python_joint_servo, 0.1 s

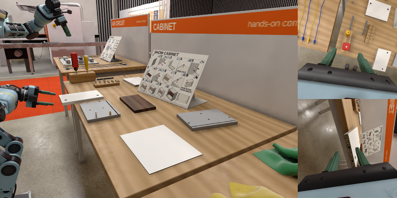R joints 34 27 -85 119 -61 -86 -4, 336 -67 774, 95 1 -31, 31 0 95, 50. L joints 104 54 -48 110 77 -111 49, 514 321 1116, 35 2 -94, 5 -100 0, 66. Torso joints 425. Base. Camera 322 -1229 1139, 46 83 -33, 88 -48 1
right.servo_j([0.588, 0.469, -1.480, 2.074, -1.057, -1.505, -0.066])
right.gripper.move(0.050)
left.servo_j([1.809, 0.945, -0.830, 1.920, 1.345, -1.943, 0.859])
left.gripper.move(0.066)
torso.move(0.425)
base.move(0.000, 0.000, 0.000)

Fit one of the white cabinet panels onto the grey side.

right.servo_j([0.595, 0.465, -1.484, 2.043, -1.093, -1.494, -0.040])
